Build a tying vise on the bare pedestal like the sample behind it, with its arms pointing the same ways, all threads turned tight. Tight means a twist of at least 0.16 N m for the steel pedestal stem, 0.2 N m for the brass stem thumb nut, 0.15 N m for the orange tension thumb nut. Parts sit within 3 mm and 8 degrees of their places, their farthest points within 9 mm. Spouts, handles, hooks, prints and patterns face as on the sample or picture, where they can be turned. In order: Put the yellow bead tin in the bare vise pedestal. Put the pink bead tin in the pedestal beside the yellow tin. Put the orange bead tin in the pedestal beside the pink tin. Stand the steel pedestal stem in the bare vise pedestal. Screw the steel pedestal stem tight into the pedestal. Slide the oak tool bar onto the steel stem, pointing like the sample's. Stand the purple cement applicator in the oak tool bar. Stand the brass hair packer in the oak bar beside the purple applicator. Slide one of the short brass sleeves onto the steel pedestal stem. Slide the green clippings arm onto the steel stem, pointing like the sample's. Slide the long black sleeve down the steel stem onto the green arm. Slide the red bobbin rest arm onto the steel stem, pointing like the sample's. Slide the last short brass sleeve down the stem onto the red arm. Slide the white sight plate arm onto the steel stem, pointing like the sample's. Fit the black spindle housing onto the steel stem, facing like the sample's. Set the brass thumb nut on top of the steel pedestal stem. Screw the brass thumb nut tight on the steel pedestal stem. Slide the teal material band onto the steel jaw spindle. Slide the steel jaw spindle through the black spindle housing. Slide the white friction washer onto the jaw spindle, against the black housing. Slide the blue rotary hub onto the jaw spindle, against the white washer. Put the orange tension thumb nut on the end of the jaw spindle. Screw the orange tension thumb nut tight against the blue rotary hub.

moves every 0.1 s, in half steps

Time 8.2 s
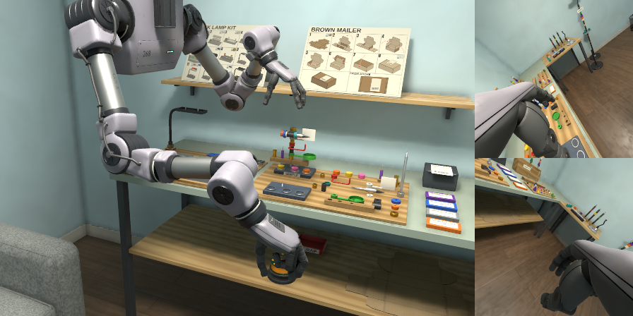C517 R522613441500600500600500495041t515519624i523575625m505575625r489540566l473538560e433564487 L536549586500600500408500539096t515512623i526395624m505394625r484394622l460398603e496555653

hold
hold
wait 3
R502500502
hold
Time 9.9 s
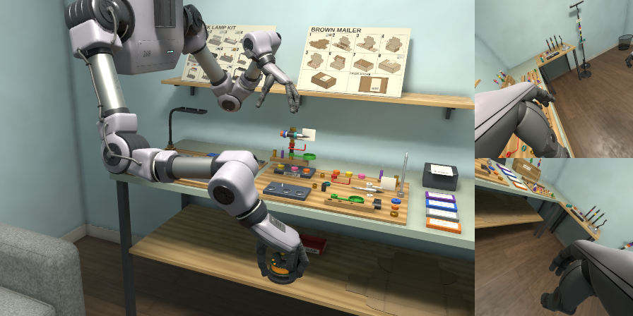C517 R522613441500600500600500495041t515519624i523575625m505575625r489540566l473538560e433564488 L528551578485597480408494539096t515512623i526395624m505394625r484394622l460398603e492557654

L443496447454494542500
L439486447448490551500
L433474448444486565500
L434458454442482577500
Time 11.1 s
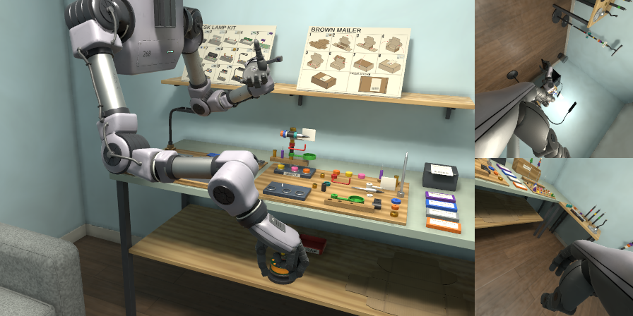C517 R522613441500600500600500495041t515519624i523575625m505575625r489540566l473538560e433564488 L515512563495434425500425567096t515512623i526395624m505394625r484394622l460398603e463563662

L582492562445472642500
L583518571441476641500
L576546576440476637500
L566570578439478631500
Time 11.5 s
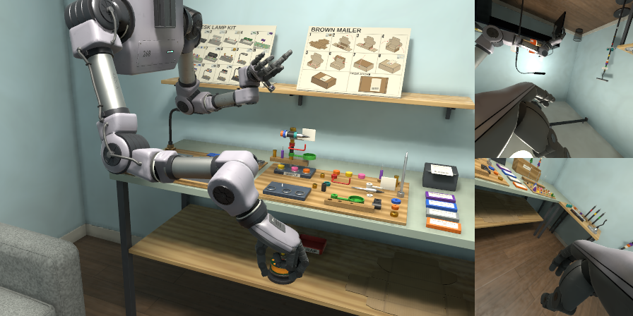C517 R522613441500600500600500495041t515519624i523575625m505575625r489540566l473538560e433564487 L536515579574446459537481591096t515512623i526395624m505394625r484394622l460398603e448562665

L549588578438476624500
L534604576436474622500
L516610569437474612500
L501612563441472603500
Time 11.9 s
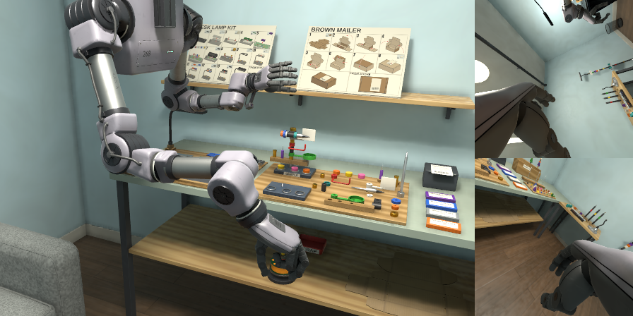C517 R522613441500600500600500495041t515519624i523575625m505575625r489540566l473538560e433564487 L544538596598514484508548588096t515512623i526395624m505394625r484394622l460398603e434558667

L486610557444470593500
L474604551449470586500
L468592542455470574500
L464584537460472567500
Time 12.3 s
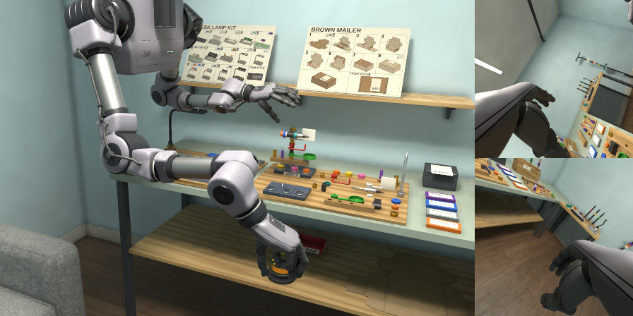C517 R522613441500600500600500495041t515519624i523575625m505575625r489540566l473538560e433564487 L539562606575565487455565561096t515512623i526395624m505394625r484394622l460398603e424554668

L463570531468474556500
L466556525475476547500
L471542518481480536500
L478532513486486526500
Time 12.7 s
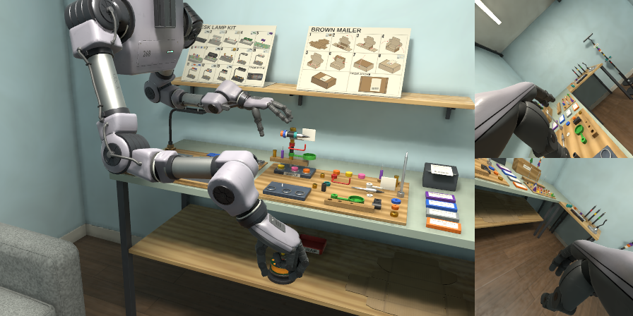C517 R522613441500600500600500495041t515519624i523575625m505575625r489540566l473538560e433564488 L531575611551584482425554538096t515512623i526395624m505394625r484394622l460398603e418551668

L486520510492492515500
hold
hold
hold
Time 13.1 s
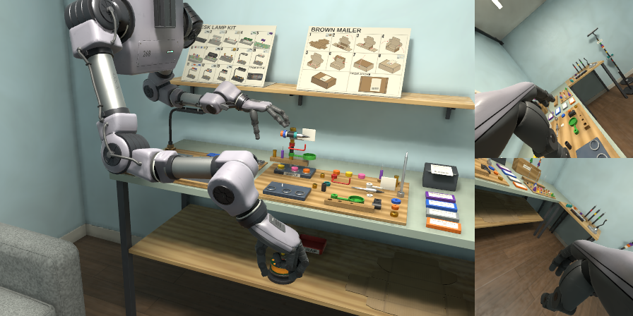C517 R522613441500600500600500495041t515519624i523575625m505575625r489540566l473538560e433564488 L529578612546586481420550534096t515512623i526395624m505394625r484394622l460398603e417550669

L500500500
hold
B500500503
B502500508
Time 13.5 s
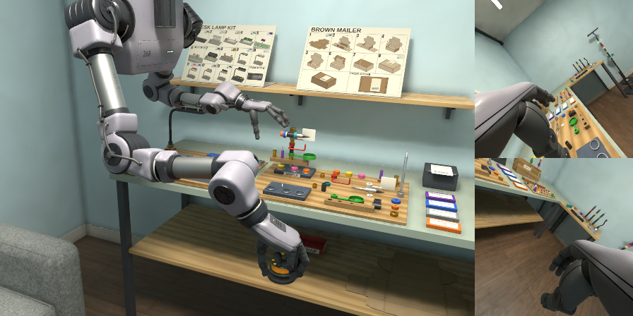C517 R523613442500600500600500496041t515519624i523575625m505575625r489540566l473538560e433564488 L529578613547586481420550533096t515512623i526395624m505394625r484394622l460398603e417550669

B503499515
B505497522
B506496529
B507496536
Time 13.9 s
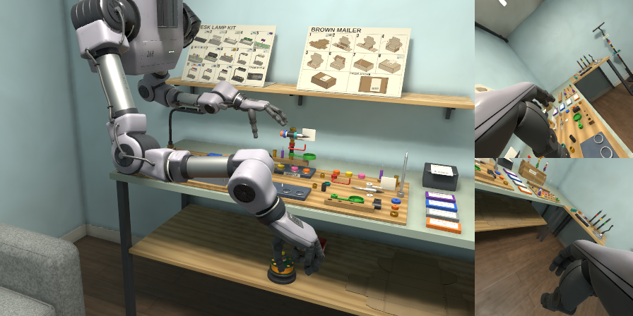C517 R533613447500600499600500503041t515519624i523575625m505575625r489540566l473538560e439564487 L528578618548586484418550528096t515512623i526395624m505394625r484394622l460398603e412550667

B508496543
B510495550
B511494555
B512493560
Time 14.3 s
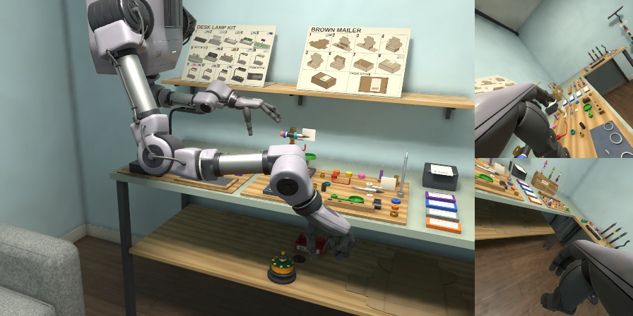C517 R554613462500600499598500518041t515519624i523575625m505575625r489540566l473538560e454564487 L523578630550586491415550515096t515512623i526395624m505394625r484394622l460398603e402550661

B513493565
B514493569
B515493573
B516492576
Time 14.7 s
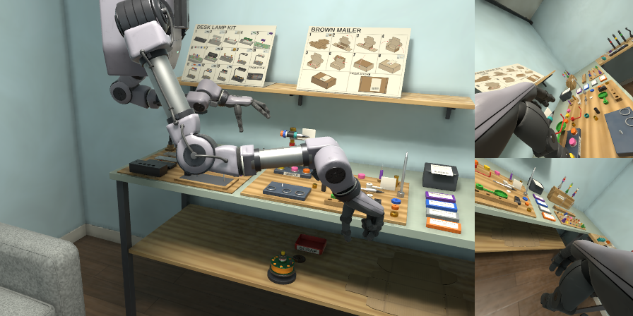C517 R579613487500600499593500537041t515519624i523575625m505575625r489540566l473538560e475564490 L514578645550586502414550497096t515512623i526395624m505394625r484394622l460398603e390550651

B516492580
B517491584
B517491586
B518491586
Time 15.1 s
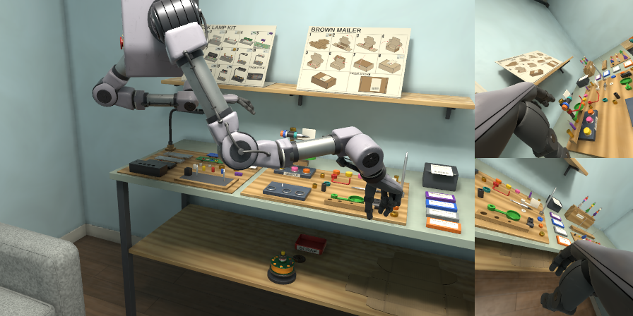C517 R601613521500600499581500559041t515519624i523575625m505575625r489540566l473538560e499564500 L499578659548586514417550477096t515512623i526395624m505394625r484394622l460398603e377550636

B518492587
R500500502502500500500 B518491589
B518491587
R498500498 B518491588
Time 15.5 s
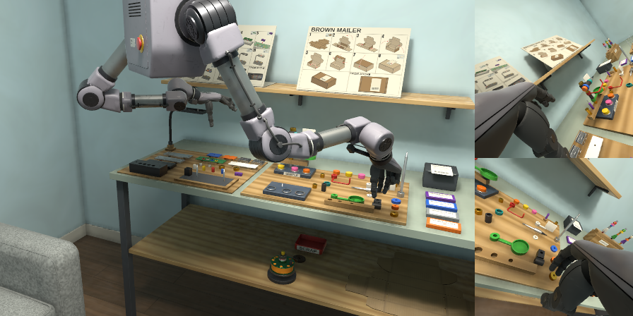C517 R614613562500600500563500577041t515519624i523575625m505575625r489540566l473538560e521564516 L481578670543586525425550456096t515512623i526395624m505394625r484394622l460398603e369550617

B518492587
B517492584
B516492580
B515492576
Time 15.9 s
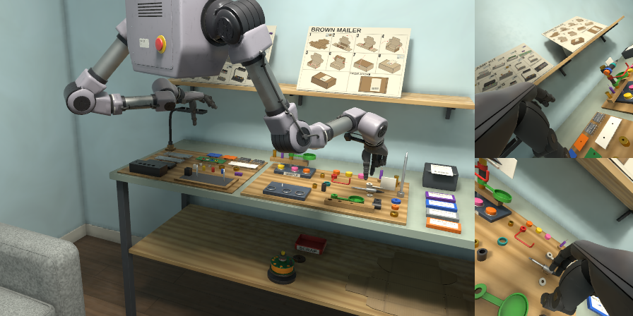C517 R616613603500600500543500590041t515519624i523575625m505575625r489540566l473538560e538564536 L462578676536586535438550440096t515512623i526395624m505394625r484394622l460398603e366550597

B515492575
B514493571
B513493566
B512494559
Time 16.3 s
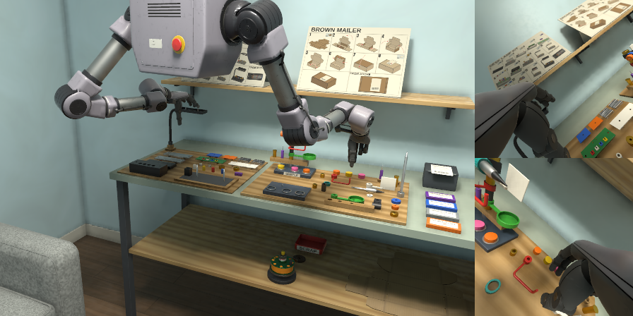C517 R610613637500600500524500597041t515519624i523575625m505575625r489540566l473538560e547564556 L445578677528586542451550429096t515512623i526395624m505394625r484394622l460398603e366550580

B511494555
B510495549
B509495542
B507496536
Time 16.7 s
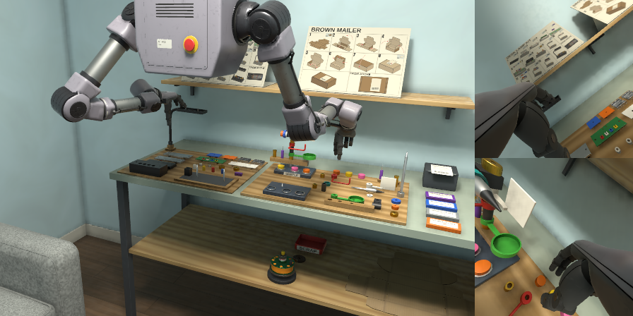C517 R603613659500600500511500599041t515519624i523575625m505575625r489540566l473538560e552564571 L433578676522586545462550423096t515512623i526395624m505394625r484394622l460398603e369550568

B506497530
B504497523
B503498515
B502499508
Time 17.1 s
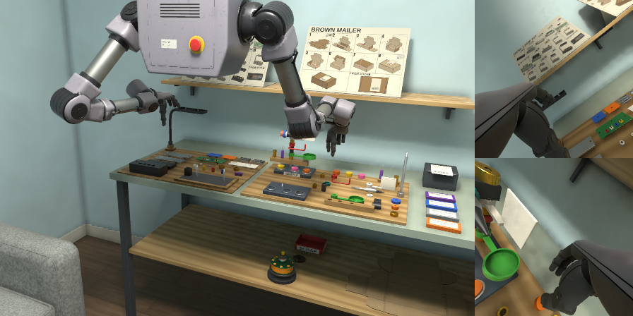C517 R599613668500600500505500600041t515519624i523575625m505575625r489540566l473538560e553564578 L428578675519586546466550420096t515512623i526395624m505394625r484394622l460398603e371550563

hold
hold
hold
hold
hold
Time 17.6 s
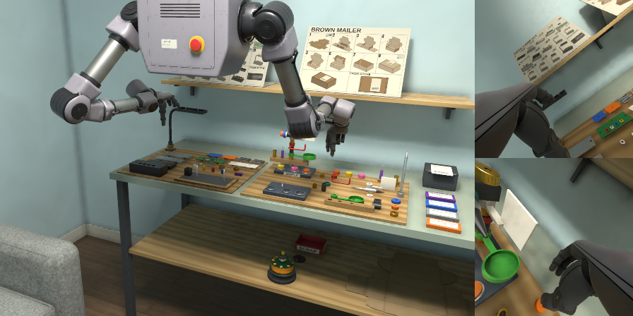C517 R599613669500600500504500600041t515519624i523575625m505575625r489540566l473538560e553564579 L428578675519586546466550420096t515512623i526395624m505394625r484394622l460398603e372550562

R524512489
R550526477
R572538466
R578544465
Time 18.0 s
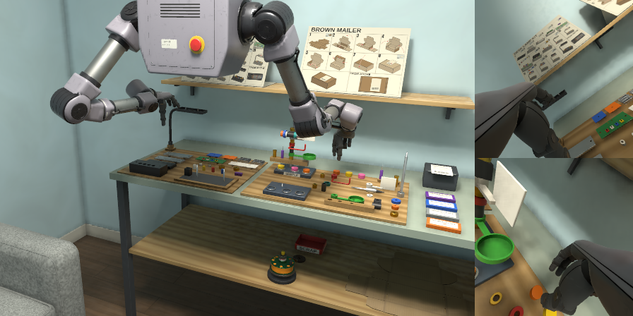C517 R608618664500600500504500600041t515519624i523575625m505575625r489540566l473538560e559562577 L428578675519586546467550420096t515512623i526395624m505394625r484394622l460398603e372550563

R565544471500502500500
R548540479
R522524489
hold
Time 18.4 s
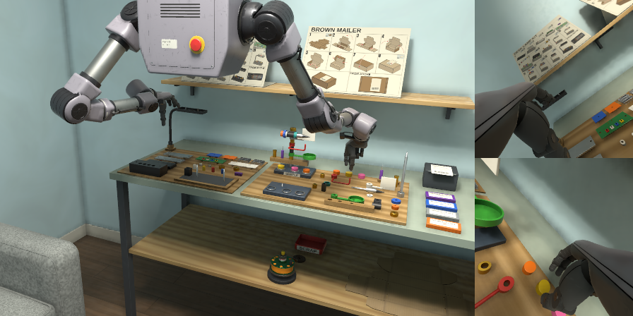C517 R618626660499600500505500600041t515519624i523575625m505575625r489540566l473538560e565558579 L428578675519586547466550420096t515512623i526395624m505394625r484394622l460398603e372550562

hold
R500500498
hold
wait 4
R502500500
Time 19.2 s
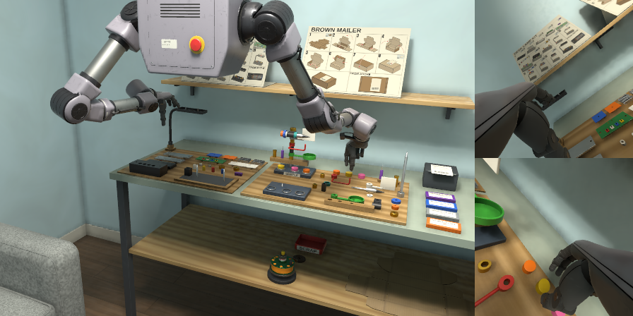C517 R618626660500600500505500600041t515519624i523575625m505575625r489540566l473538560e565558579 L428578675519586547467550420096t515512623i526395624m505394625r484394622l460398603e372550562

hold
hold
hold
R500512502
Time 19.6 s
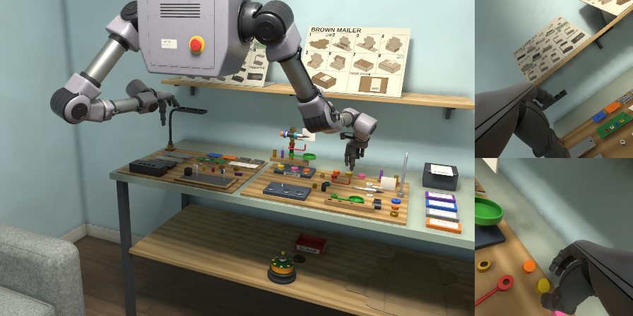C517 R618626660500600500505500600041t515519624i523575625m505575625r489540566l473538560e565558579 L428578675519586546466550420096t515512623i526395624m505394625r484394622l460398603e372550562

R498524502
R498526502
R498522502
R500520502
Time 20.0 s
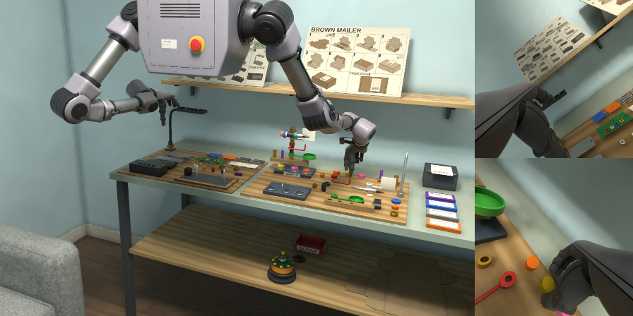C517 R618631660500600500505500600041t515519624i523575625m505575625r489540566l473538560e565558581 L428578675519586547467550420096t515512623i526395624m505394625r484394622l460398603e372550562

R500518502
R500510500
hold
R500500500
hold
Rt500503500i500498500m500498500
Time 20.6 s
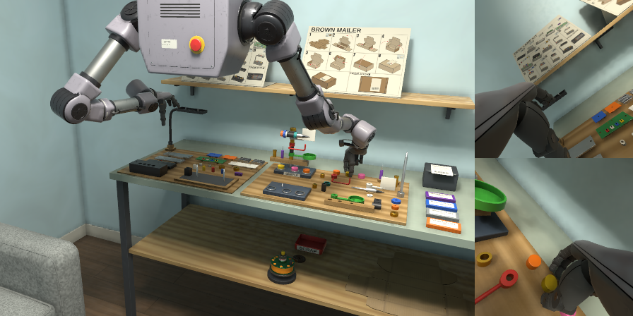C517 R618633660500600500505500600041t515519624i523575625m505575625r489540566l473538560e565557583 L428578675519586546467550420096t515512623i526395624m505394625r484394622l460398603e372550562

Rt500506500i500495500m500495500
Rm500495500
Rt500505500i500495500m500495500
Rt500504500i500495500m500495500
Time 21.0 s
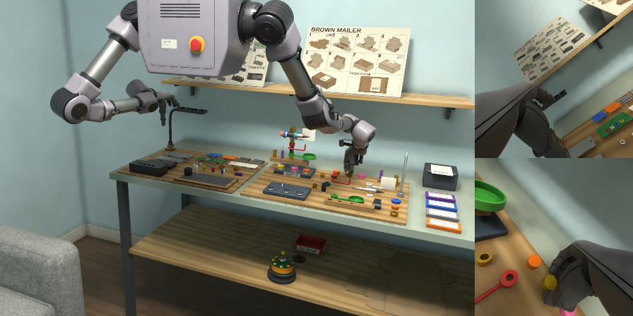C517 R618633660500600500505500600030t515525624i523570625m505569625r489540566l473538560e565557583 L428578675519586547466550420096t515512623i526395624m505394625r484394622l460398603e372550562

Rt500504500i500495500m500495500
Rt500504500i500495500m500495500
Rt500501500i500495500m500495500
Rt500502500i500499500m500499500
Rt500507498i500498499m500498499r500500499l500500499
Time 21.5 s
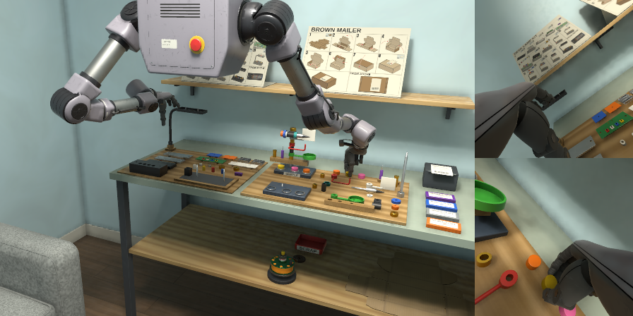C517 R618633660500600500505500600023t515526625i522565626m505564626r489540566l473538560e565557583 L428578675519586547466550420096t515512623i526395624m505394625r484394622l460398603e372550562

Rt501512497i500496499m500497498r500500497l500500497
Rt501513497m500495498
Ri499493498m500494498r500500497l500500497
Rr500500497l500500498
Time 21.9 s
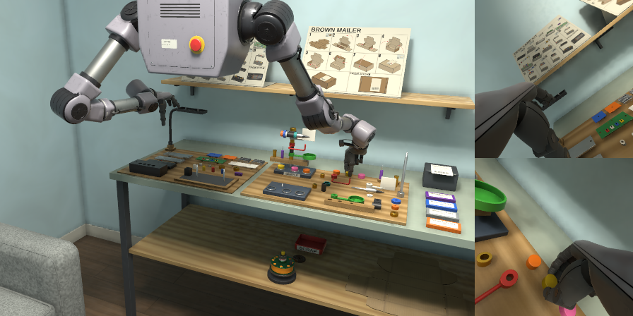C517 R618633660500600500505500600021t515529624i522565626m505564625r489540563l473538556e565557583 L428578675519586546466550420096t515512623i526395624m505394625r484394622l460398603e372550562

Rr500500497l500500498
Rr500500497l500500498
hold
R500498500t501512497r500501497l500501498
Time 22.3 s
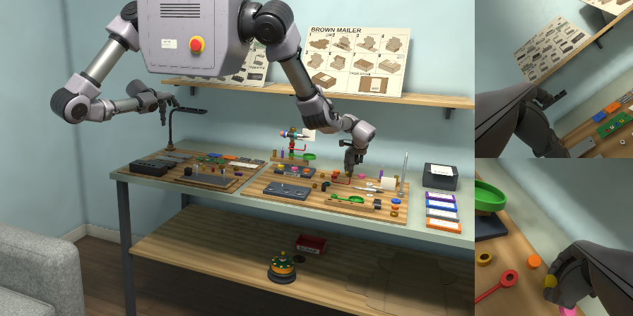C517 R618633660500600500505500600021t515528624i522565625m505564625r489540559l473538554e565557583 L428578675519586547466550420096t515512623i526395624m505394625r484394622l460398603e372550562

R500484500
R498468498500498500500
R483454490500494500500r500501499l500501498
R463452476500488500500
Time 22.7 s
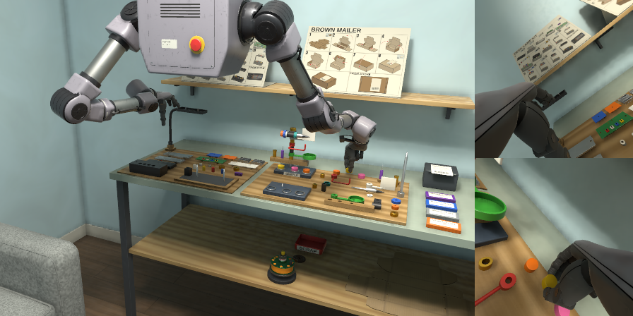C517 R617627659500600500503500600021t515528624i522565625m505564625r488541557l473539552e564559578 L428578675519586547467550420096t515512623i526395624m505394625r484394622l460398603e372550563

R437460461500482500500
R418474450500478500500r500501499l500501500
R409484444500478502500
R407490444500480502500
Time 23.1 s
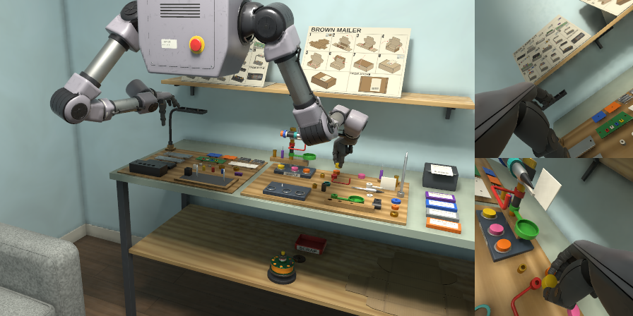C517 R602620650501600500490500599021t515528624i522565625m505564625r488542556l472540551e559565561 L428578675519586546466550420096t515512623i526395624m505394625r484394622l460398603e372550563

R405492444500480502500
R405496444500480502500
R403496444500480502500
R403498442500480502500
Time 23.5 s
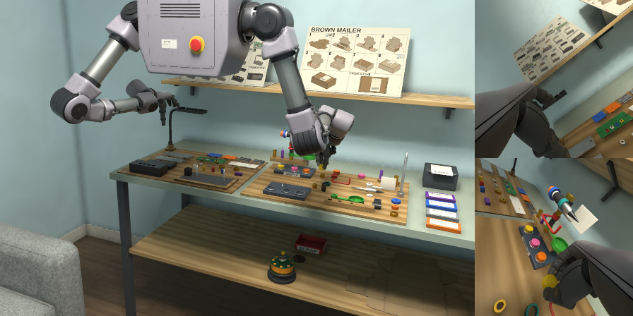C517 R582619638501600500476500597021t515528624i522565625m505564625r488543556l472540551e550568545 L428578675519586546466550420096t515512623i526395624m505394625r484394622l460398603e372550563

R405500444500480502500
R405502444500480502500
R405504444500480502500
R403504442500480502500
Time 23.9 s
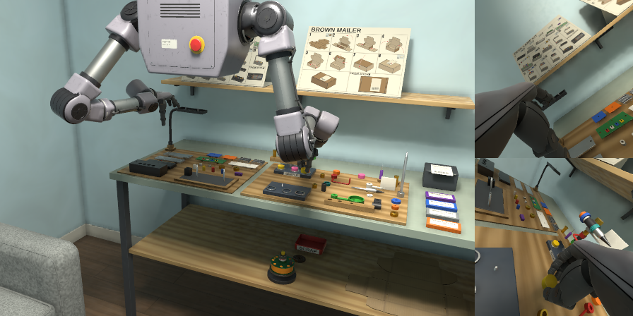C517 R563619627501600500462500593021t515528624i522565625m505564625r488543556l472540551e538570533 L428578675519586546466550420096t515512623i526395624m505394625r484394622l460398603e372550562

R405508442500480502500
R407510444498480502500
R409516446498478500500
R412522449500478500500
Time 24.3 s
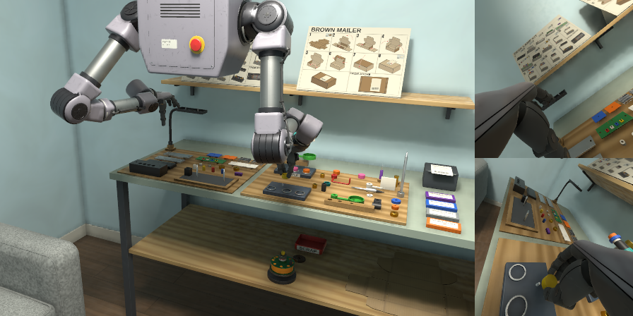C517 R543621615501600500449500586021t515528624i522565625m505564625r488543556l472540551e519569525 L428578675519586546467550420096t515512623i526395624m505394625r484394622l460398603e372550562

R431530460500480502500
R454532471500484502500
R479520489
hold
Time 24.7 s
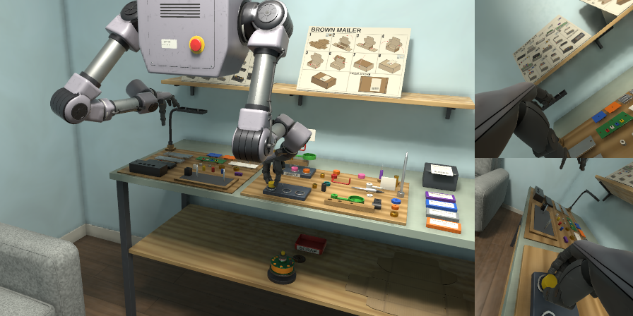C517 R532626609500600500440500580021t515528624i522565625m505564625r488543556l472540551e509567523 L428578675519586547467550420096t515512623i526395624m505394625r484394622l460398603e372550562

R500500500
R500500500498498500500
hold
R500500500500500500500
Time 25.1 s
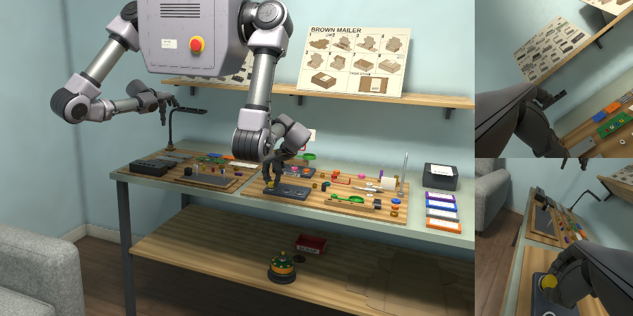C517 R532626609500600499439501579021t515528624i522565625m505564625r488543556l472540551e508567524 L428578675519586547466550420096t515512623i526395624m505394625r484394622l460398603e372550562

hold
hold
hold
R500504502
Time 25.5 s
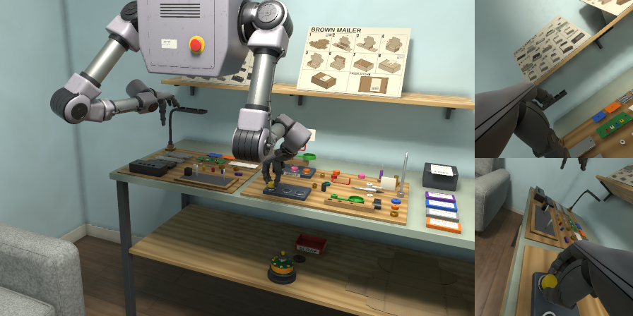C517 R532626608500600500440500580021t515528624i522565625m505564625r488543556l472540551e508567523 L428578675519586547466550420096t515512623i526395624m505394625r484394622l460398603e372550562

R500508502500500502500
R500510500
R500508500
hold
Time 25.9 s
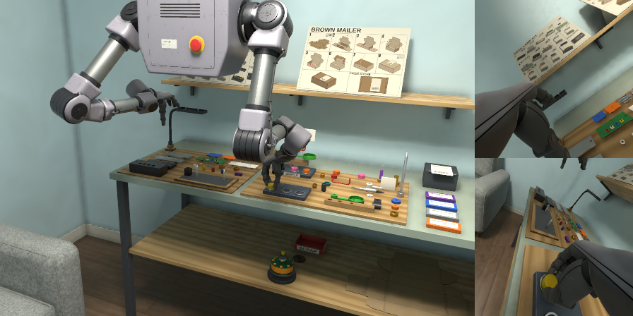C517 R532628609499600500440500580021t515529624i522565625m505564625r488543556l472540551e509567523 L428578675519586546466550420096t515512623i526395624m505394625r484394622l460398603e372550562

hold
hold
hold
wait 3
Rt501506499i500497499m500497499
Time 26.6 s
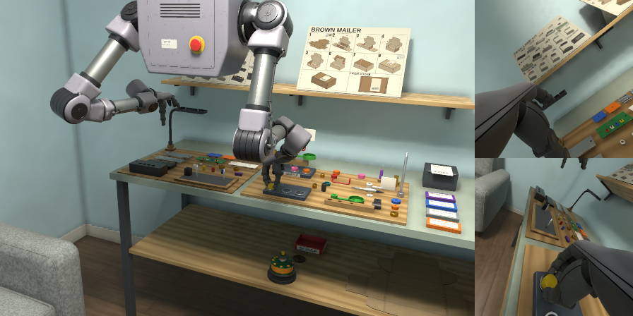C517 R532628609499600500440500580021t515529624i522565625m505564625r488543556l472540551e509567524 L428578675519586547466550420096t515512623i526395624m505394625r484394622l460398603e372550562

Rt501500500i500499500m500499500
Rt500499500i500501500m500501500
hold
Rt499500500i500501500m500501500
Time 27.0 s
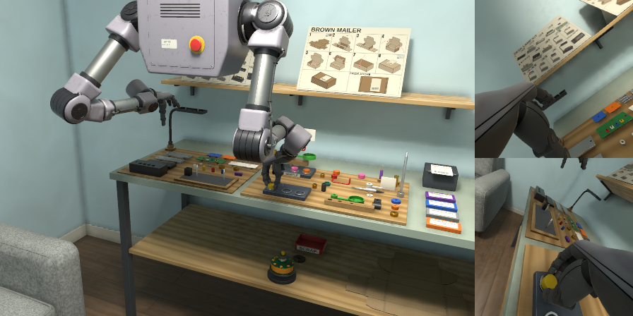C517 R532628609499600500440500580024t515527625i522566626m505565626r488543556l472540551e509567524 L428578675519586547466550420096t515512623i526395624m505394625r484394622l460398603e372550562

Rt500499500i500501500m500502500
Rt500495500i500505500m500506500
Rt500493500i501507500m500508500r500498505l500499504
Rt500495500r500499505
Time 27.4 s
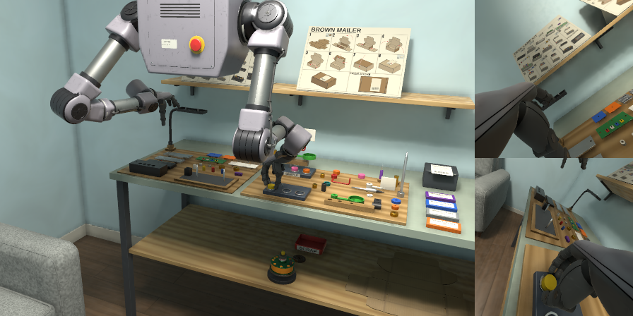C517 R532628609499600500440500580036t515521625i523572626m505572626r488541559l472539553e509567524 L428578675519586547466550420096t515512623i526395624m505394625r484394622l460398603e372550562

Rr500499505l500499505
Rr500499505l500499504
Rr500499505l500499504
hold
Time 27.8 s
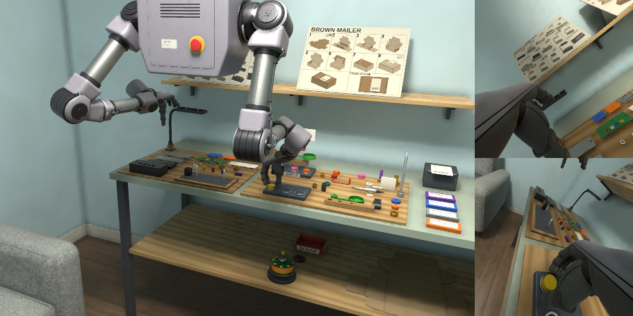C517 R532628609499600500440500580038t515520625i523574626m505574626r489540565l473538559e509567524 L428578675519586547466550420096t515512623i526395624m505394625r484394622l460398603e372550562

Rl500499501
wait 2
R500486500t500499500i500501500m500501500
R502470500
R517456509500506500500
